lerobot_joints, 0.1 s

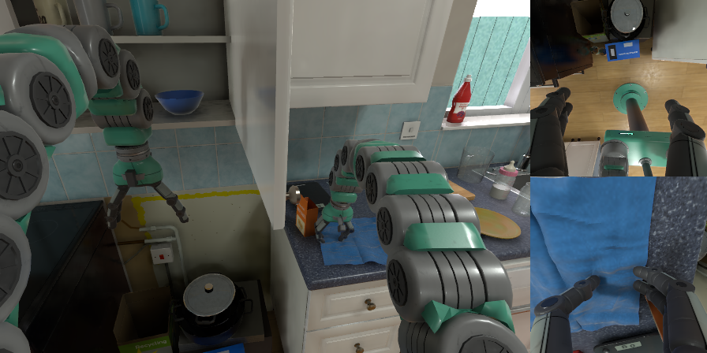R joints 9 15 -2 15 6 22 -94, 755 -274 918, 14 4 -99, 6 100 5, 46, tips 0 -35 145, 12 28 147, -12 28 147. L joints -1 6 1 15 -1 34 91, 559 214 1161, 0 0 -100, 0 -100 0, 126, tips 0 75 145, 12 -74 147, -12 -74 147. Camera 41 -6 1521, 89 -6 -46, -7 -100 0
{"right_j1.pos": 8.8, "right_j2.pos": 15.5, "right_j3.pos": -1.9, "right_j4.pos": 14.7, "right_j5.pos": 6.1, "right_j6.pos": 22.3, "right_j7.pos": -94.1, "right_grip.pos": 36, "right_thumb_x.pos": 0.0, "right_thumb_y.pos": -34.8, "right_thumb_z.pos": 144.8, "right_index_x.pos": 11.5, "right_index_y.pos": 27.9, "right_index_z.pos": 146.6, "right_middle_x.pos": -11.5, "right_middle_y.pos": 28.0, "right_middle_z.pos": 146.8, "left_j1.pos": -1.2, "left_j2.pos": 5.9, "left_j3.pos": 0.7, "left_j4.pos": 15.4, "left_j5.pos": -1.4, "left_j6.pos": 33.6, "left_j7.pos": 90.5, "left_grip.pos": 100, "left_thumb_x.pos": 0.0, "left_thumb_y.pos": 75.2, "left_thumb_z.pos": 145.4, "left_index_x.pos": 11.5, "left_index_y.pos": -74.1, "left_index_z.pos": 146.5, "left_middle_x.pos": -11.5, "left_middle_y.pos": -74.1, "left_middle_z.pos": 146.5}

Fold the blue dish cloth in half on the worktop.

{"right_j1.pos": 8.7, "right_j2.pos": 15.4, "right_j3.pos": -2.0, "right_j4.pos": 14.7, "right_j5.pos": 6.2, "right_j6.pos": 22.3, "right_j7.pos": -93.8, "right_grip.pos": 36, "right_thumb_x.pos": 0.0, "right_thumb_y.pos": -34.8, "right_thumb_z.pos": 145.8, "right_index_x.pos": 11.5, "right_index_y.pos": 23.9, "right_index_z.pos": 146.5, "right_middle_x.pos": -11.5, "right_middle_y.pos": 24.0, "right_middle_z.pos": 146.8, "left_j1.pos": -1.2, "left_j2.pos": 5.9, "left_j3.pos": 0.7, "left_j4.pos": 15.4, "left_j5.pos": -1.4, "left_j6.pos": 33.6, "left_j7.pos": 90.5, "left_grip.pos": 100, "left_thumb_x.pos": 0.0, "left_thumb_y.pos": 75.2, "left_thumb_z.pos": 145.4, "left_index_x.pos": 11.5, "left_index_y.pos": -74.1, "left_index_z.pos": 146.5, "left_middle_x.pos": -11.5, "left_middle_y.pos": -74.1, "left_middle_z.pos": 146.5}
